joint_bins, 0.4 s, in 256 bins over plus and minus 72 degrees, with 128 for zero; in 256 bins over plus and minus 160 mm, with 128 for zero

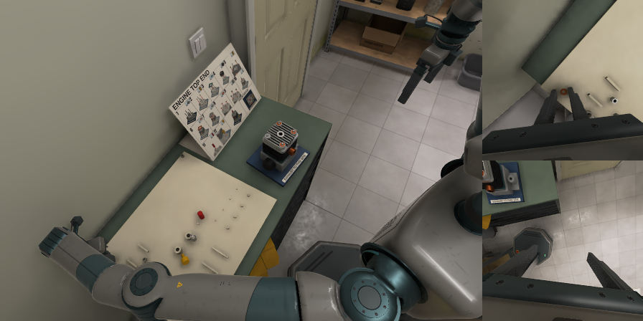R joints 159 -16 130 133 35 50 109, 354 -399 328, 0 0 -100, 0 -100 0, 128. L joints 83 53 -105 30 -75 77 -42, 646 721 24, 0 0 -100, -32 -95 0, 30. Torso joints 742. Base. Camera 168 412 988, 44 -27 -86, -62 -78 -6

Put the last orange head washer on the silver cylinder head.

128 128 128 128 128 128 128 255 127 127 128 126 128 128 127 59 128 128 128 128
